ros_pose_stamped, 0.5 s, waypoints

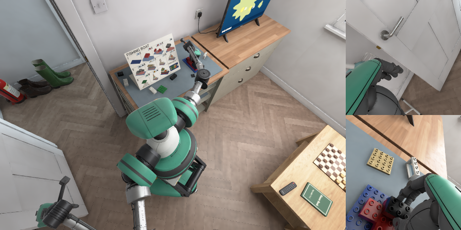R 349 -829 58, 2 -1 -100, -38 -93 0, 25, tips 14 26 124, 24 66 125, 5 67 125, -10 43 56, -22 42 51. L 245 501 264, 0 1 -100, -77 -64 0, 96, tips 15 12 123, 21 -106 124, 4 -106 125, -13 -107 122, -28 -104 102. Base. Camera -94 210 1054, 23 -40 -88, -82 -57 4
right_pose: {position: {x: 0.3490, y: -0.8290, z: 0.0576}, orientation: {x: 0.981, y: -0.193, z: 0.012, w: 0.004}}
right_gripper: {position: 0.0250}
right_thumb: {thumb_x: 0.0141, thumb_y: 0.0263, thumb_z: 0.1242}
right_index: {index_x: 0.0244, index_y: 0.0661, index_z: 0.1252}
right_middle: {middle_x: 0.0054, middle_y: 0.0666, middle_z: 0.1250}
right_ring: {ring_x: -0.0098, ring_y: 0.0428, ring_z: 0.0558}
right_little: {little_x: -0.0218, little_y: 0.0416, little_z: 0.0506}
left_pose: {position: {x: 0.2445, y: 0.5008, z: 0.2644}, orientation: {x: -0.905, y: 0.426, z: 0.001, w: 0.003}}
left_gripper: {position: 0.0960}
left_thumb: {thumb_x: 0.0151, thumb_y: 0.0120, thumb_z: 0.1231}
left_index: {index_x: 0.0211, index_y: -0.1057, index_z: 0.1242}
left_middle: {middle_x: 0.0040, middle_y: -0.1063, middle_z: 0.1253}
left_ring: {ring_x: -0.0125, ring_y: -0.1068, ring_z: 0.1216}
left_little: {little_x: -0.0281, little_y: -0.1044, little_z: 0.1022}
base: {forward: 0.0000, left: 0.0000, turn_left: 0.000}

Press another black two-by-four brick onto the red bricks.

right_pose: {position: {x: 0.3491, y: -0.8290, z: 0.0582}, orientation: {x: 0.981, y: -0.194, z: 0.011, w: 0.003}}
right_gripper: {position: 0.0273}
right_thumb: {thumb_x: 0.0142, thumb_y: 0.0252, thumb_z: 0.1242}
right_index: {index_x: 0.0241, index_y: 0.0672, index_z: 0.1252}
right_middle: {middle_x: 0.0056, middle_y: 0.0678, middle_z: 0.1252}
right_ring: {ring_x: -0.0101, ring_y: 0.0424, ring_z: 0.0558}
right_little: {little_x: -0.0214, little_y: 0.0416, little_z: 0.0505}
left_pose: {position: {x: 0.2446, y: 0.4999, z: 0.2653}, orientation: {x: -0.905, y: 0.426, z: 0.002, w: 0.003}}
base: {forward: -0.0002, left: -0.0002, turn_left: 0.000}
